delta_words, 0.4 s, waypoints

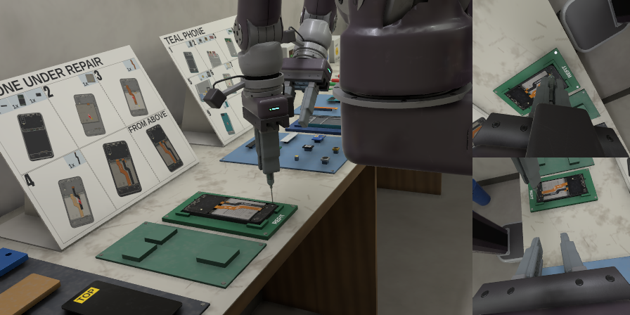R 84 310 1053, -33 75 -58, -88 -1 48, 32. L 24 337 892, 0 100 0, 29 0 -96, 12. Base. Camera 428, -3 34 94, 100 9 0

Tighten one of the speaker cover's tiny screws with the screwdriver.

R right 0 L right 1 down 1 near 1 ccw 51 close 12 B500500500
